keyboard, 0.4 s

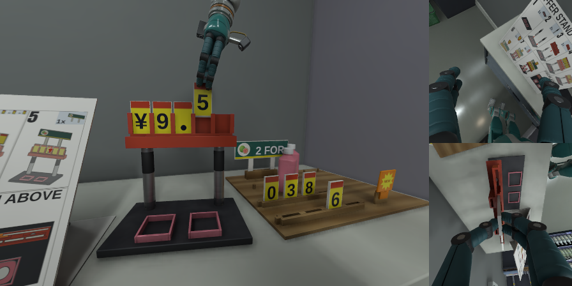R -24 -110 367, -25 97 -4, 9 -2 -100, 0, tips 0 -10 145, 12 7 147, -12 8 146. L -428 -148 -126, -37 86 34, 44 -17 88, 126, tips 0 75 145, 12 -74 147, -12 -74 147. Base. Head -46 6. Camera 227, 0 11 99, 100 0 0

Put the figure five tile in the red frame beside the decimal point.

R> f5 x1
